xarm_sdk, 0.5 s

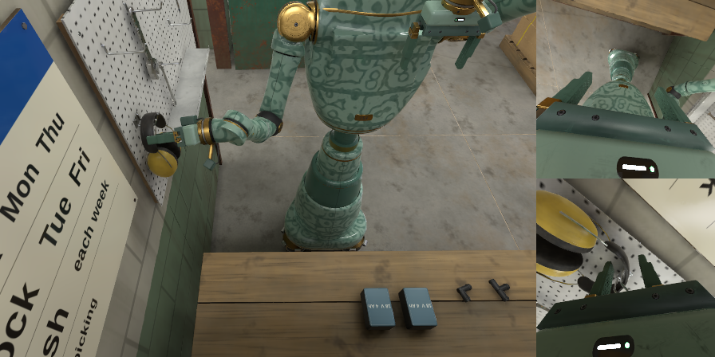R 375 -611 436, 1 -99 -16, 76 -10 64, 44. L 342 33 632, 0 0 -100, 0 -100 0, 110. Camera 957 -321 1060, -59 0 -81, 1 100 -1
right.set_servo_cartesian([375.2, -610.5, 435.9, 104.2, 48.9, 11.4])
right.set_gripper_position(340)
left.set_servo_cartesian([341.8, 33.4, 631.9, 180.0, 0.1, 0.1])
left.set_gripper_position(850)

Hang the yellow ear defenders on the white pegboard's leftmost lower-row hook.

right.set_servo_cartesian([375.3, -526.4, 436.4, 104.1, 48.9, 11.3])
right.set_gripper_position(579)
left.set_servo_cartesian([342.0, 34.0, 631.9, 179.9, 0.0, 0.1])
